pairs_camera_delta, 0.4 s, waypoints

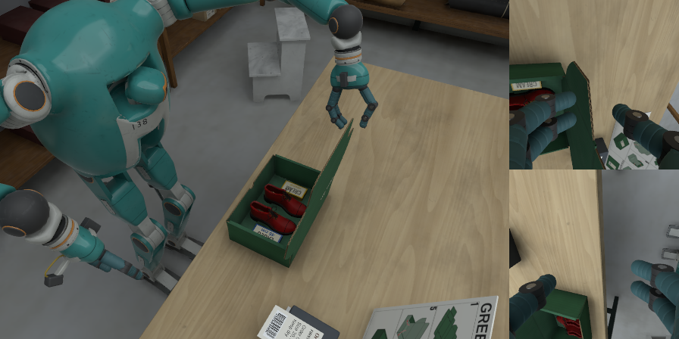R -270 200 758, 40 56 72, -82 -13 55, 74, tips 0 -47 145, 12 44 146, -12 45 146. L 242 -119 925, 18 87 45, 83 11 -54, 36, tips 0 27 146, 12 -26 146, -12 -26 147. Base. Camera 1674, -1 -66 -75

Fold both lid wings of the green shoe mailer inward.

R: position x=+89 y=-21 z=-7 rotation rx=+0.0 ry=+0.1 rz=+0.1 grip=-32 thumb thumb_x=+0 thumb_y=+16 thumb_z=+0 index index_x=+0 index_y=-16 index_z=+0 middle middle_x=+0 middle_y=-19 middle_z=+0 | L: position x=+0 y=+2 z=+0 grip=+1 thumb thumb_x=+0 thumb_y=+0 thumb_z=+0 index index_x=+0 index_y=+0 index_z=+0 middle middle_x=+0 middle_y=-1 middle_z=+0 | base forward=+1 left=+0 turn_left=+0.0
